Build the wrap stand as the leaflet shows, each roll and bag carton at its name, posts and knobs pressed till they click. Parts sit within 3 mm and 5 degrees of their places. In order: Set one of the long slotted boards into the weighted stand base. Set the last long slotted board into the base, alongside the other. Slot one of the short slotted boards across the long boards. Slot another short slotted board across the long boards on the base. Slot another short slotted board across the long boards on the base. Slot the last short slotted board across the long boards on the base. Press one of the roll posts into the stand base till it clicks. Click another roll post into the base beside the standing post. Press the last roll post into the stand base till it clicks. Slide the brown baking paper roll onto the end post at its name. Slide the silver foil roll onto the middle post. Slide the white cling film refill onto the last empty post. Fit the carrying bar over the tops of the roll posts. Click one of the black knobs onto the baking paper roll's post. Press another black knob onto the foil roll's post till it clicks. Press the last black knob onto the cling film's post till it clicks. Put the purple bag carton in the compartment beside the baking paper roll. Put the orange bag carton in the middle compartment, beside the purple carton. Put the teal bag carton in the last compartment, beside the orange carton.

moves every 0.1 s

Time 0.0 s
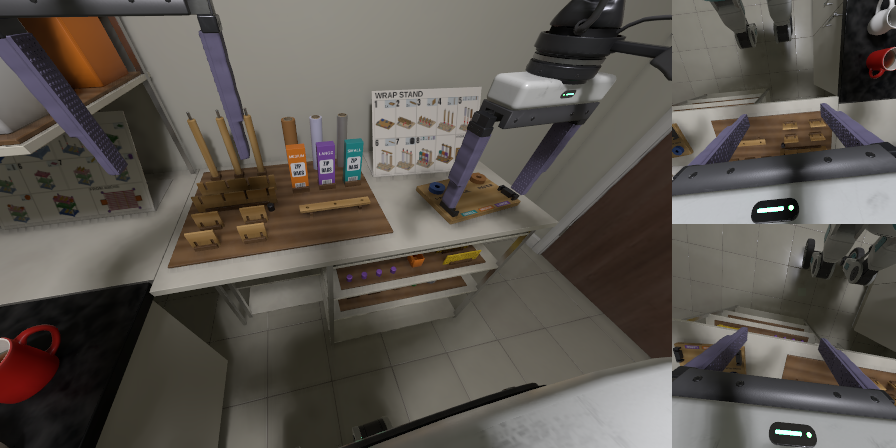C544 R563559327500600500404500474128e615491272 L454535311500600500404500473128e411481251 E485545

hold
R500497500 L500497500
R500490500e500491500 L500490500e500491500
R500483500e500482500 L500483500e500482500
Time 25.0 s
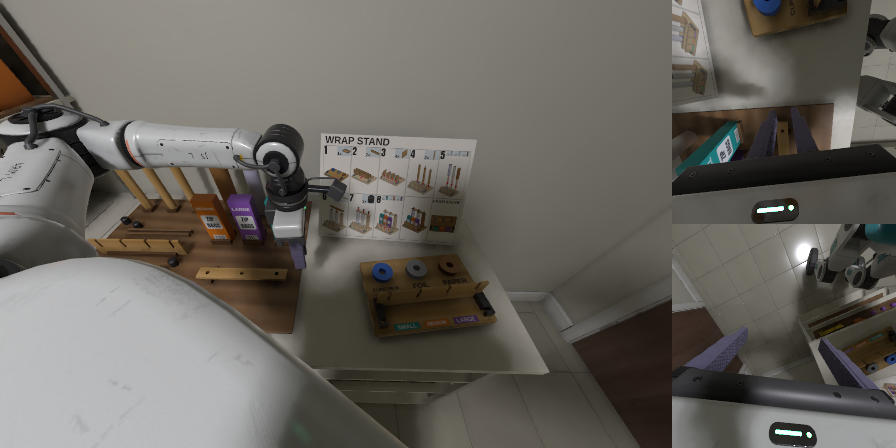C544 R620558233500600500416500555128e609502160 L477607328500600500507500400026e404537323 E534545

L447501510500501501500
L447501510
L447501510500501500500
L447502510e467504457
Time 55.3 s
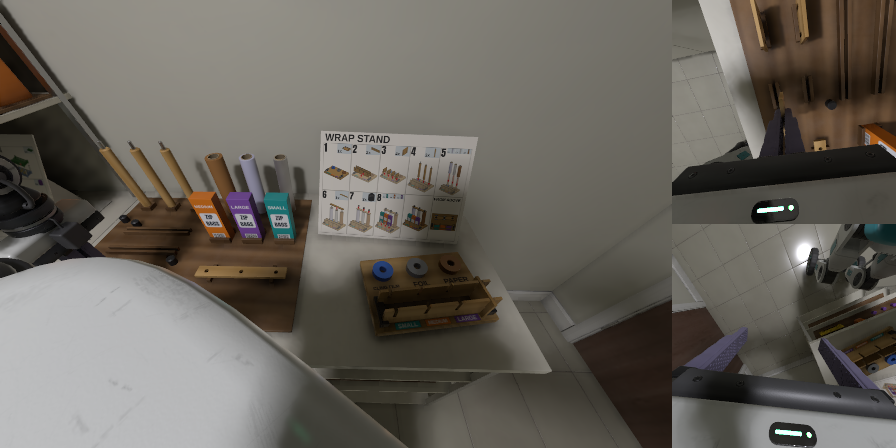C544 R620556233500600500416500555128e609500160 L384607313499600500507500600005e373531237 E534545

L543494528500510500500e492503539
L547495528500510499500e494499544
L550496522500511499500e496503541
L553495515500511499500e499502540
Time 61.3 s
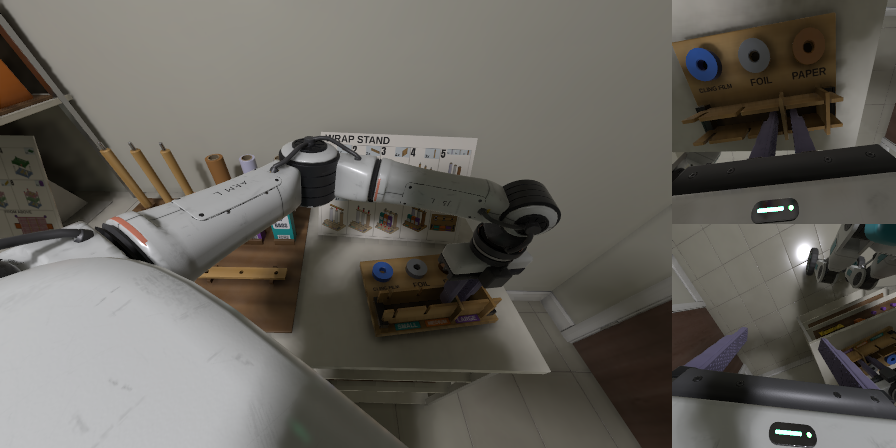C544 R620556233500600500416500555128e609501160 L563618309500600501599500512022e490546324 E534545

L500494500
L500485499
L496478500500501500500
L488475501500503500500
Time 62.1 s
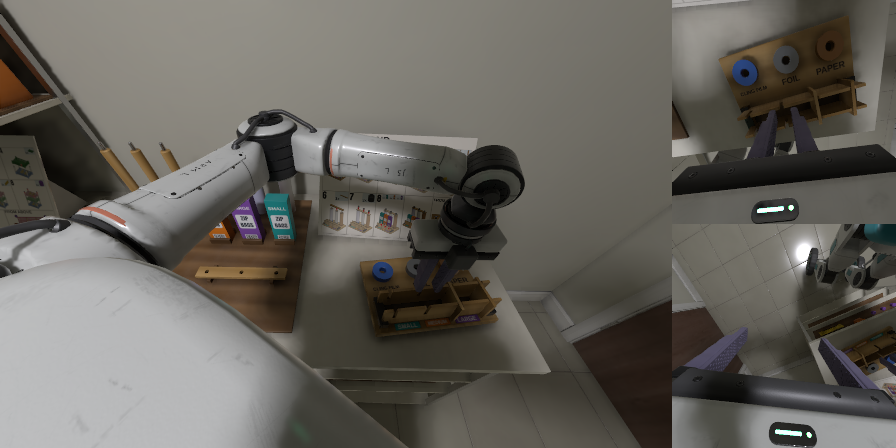C544 R620556233500600500416500555128e609501160 L544606311501600502600500497026e475541332 E534545

L446498505499512501500
L446498505499512501500e449497511
L445499505499512501500e448495507
L445499505500512501500
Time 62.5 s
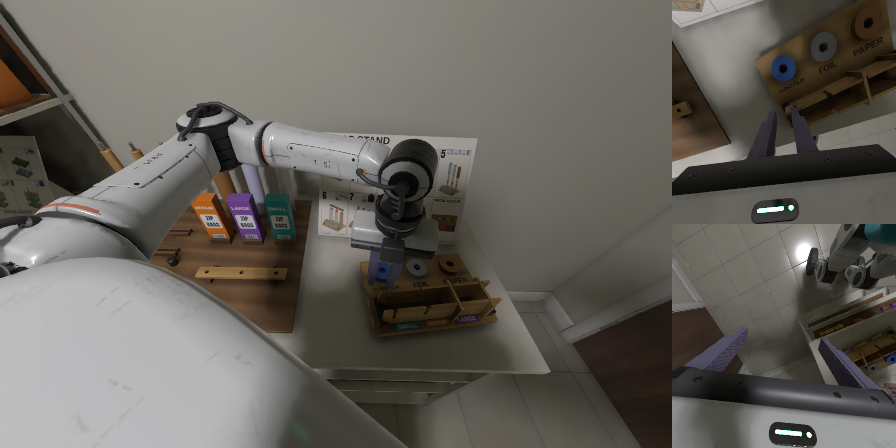C544 R620557233500600500416500555128e609501160 L520605312501600501598499479026e452540336 E534545

L446499505500512501500
L446500506499512501500
L446501506499512501500
L446501505500512501500
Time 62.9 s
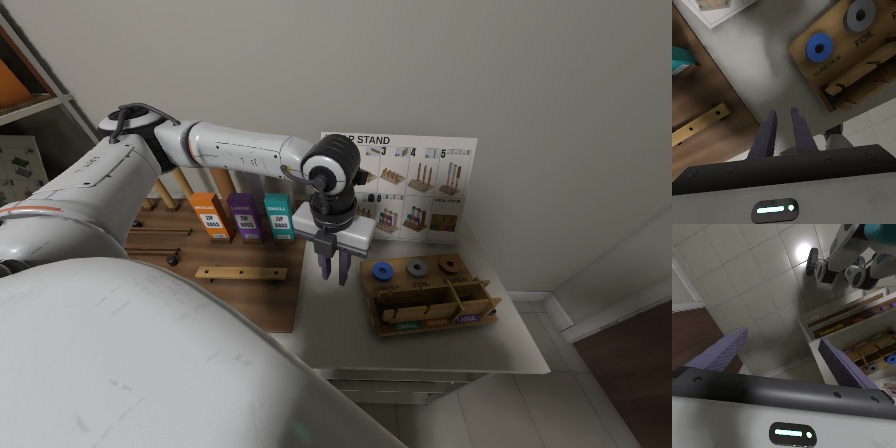C544 R620556233500600500416500555128e609501160 L497605315501600501592499461026e426539333 E534545

L446502505500512501500
L446502505500512501500
L446501505500512501500
L446501505500512501500
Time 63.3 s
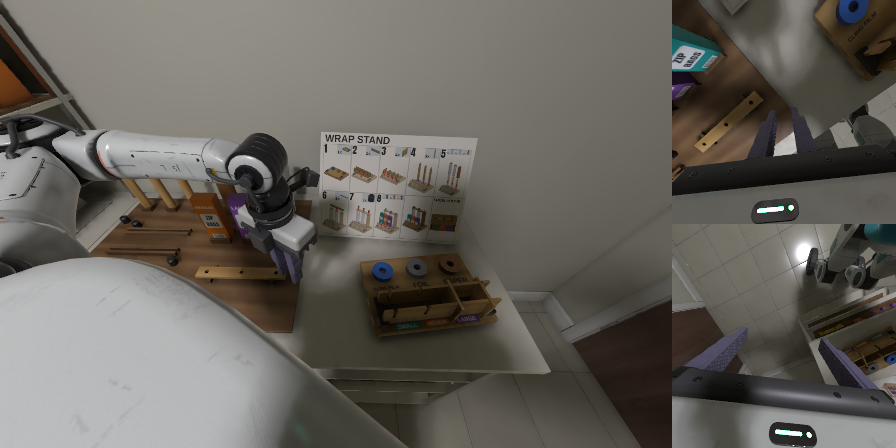C544 R620556233500600500416500555128e609501160 L473605316501600501583500445026e400539320 E534545

L446501506500512501500
L446501506500512501500
L447502505500512501500
L446502505500512501500e468495442
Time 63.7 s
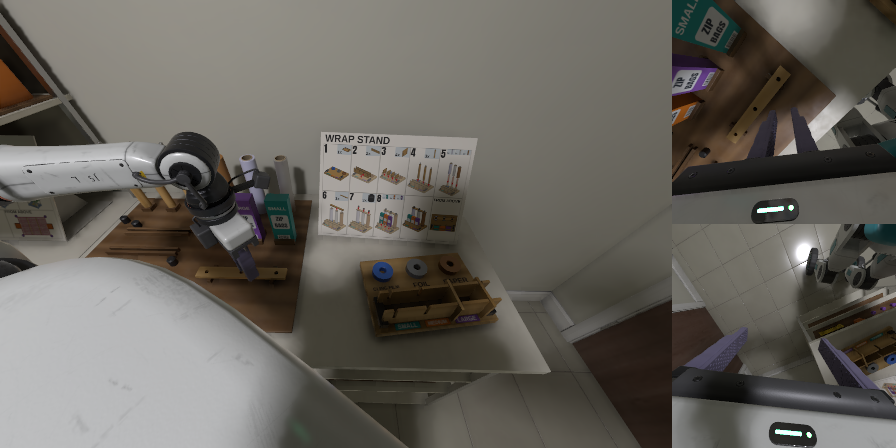C544 R620556233500600500416500555128e609501160 L449606318501600501572500431026e380536296 E534545

L446501506500512501500e475497442
L446501506500512501500e482496445
L446501505500512501500e488496449
L446501505500512501500e493498455
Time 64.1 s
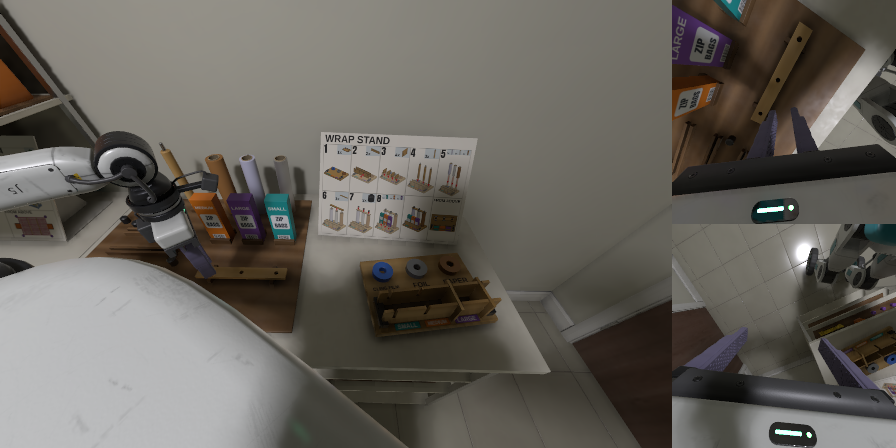C544 R620557233500600500416500555128e609501160 L425607320501600500559500419026e371534271 E534545

L446501506500512501500
L446502506500512501500
L447502505500513501500
L447501505500513501500e500500477
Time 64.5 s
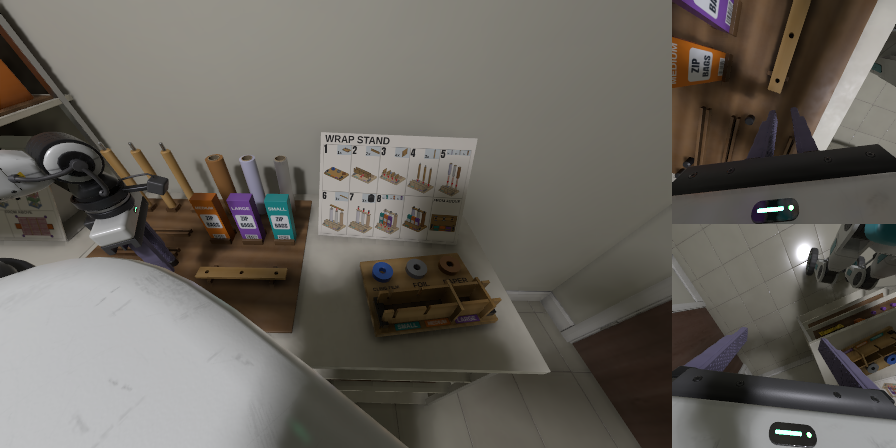C544 R620557233500600500416500555128e609501160 L402608322501600500543500410026e370533255 E534545

L446501506500512501500e500503482
L446501506500512501500e501500490
L446502505500512501500e501499495
L447501505500512501500e500503496
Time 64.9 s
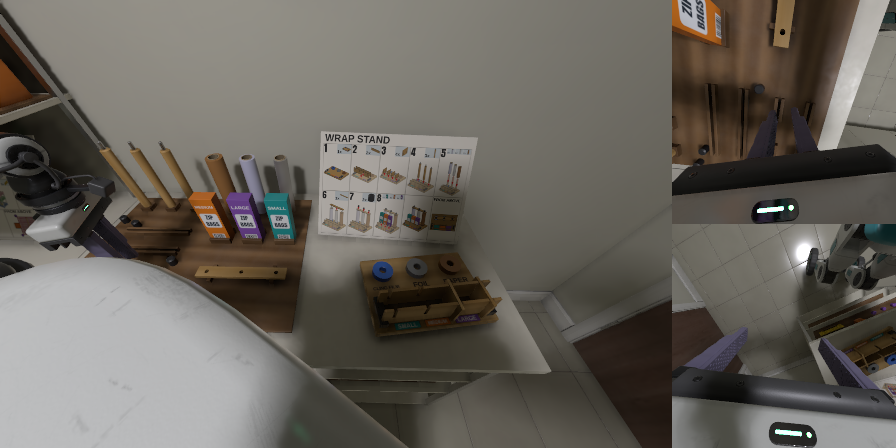C544 R620556233500600500416500555128e609501160 L378608324501600500526500403026e371533250 E534545

L447501506501513501500
L447503506500513501500
L448504506500512501500
L450504506500511501500e499504514
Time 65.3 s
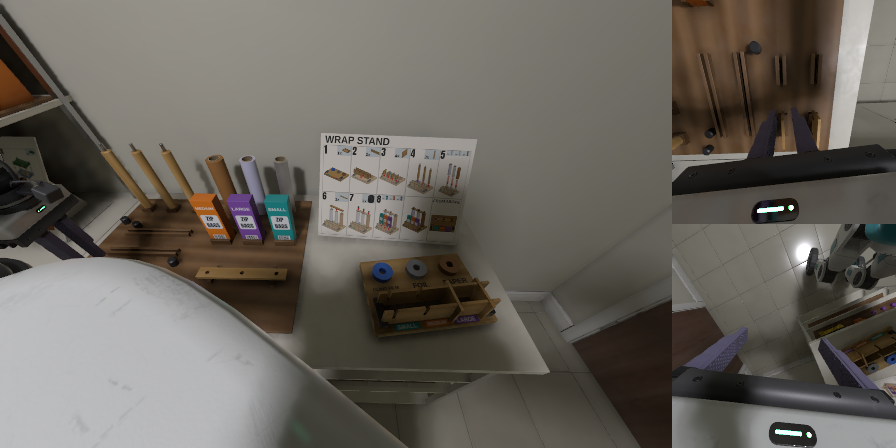C544 R620557233500600500416500555128e609501160 L355610326501600500508500400026e370534253 E534545

L458504505500510501500e499508514
L471504503500507501500e500505510
L484503502501504501500
L493501501
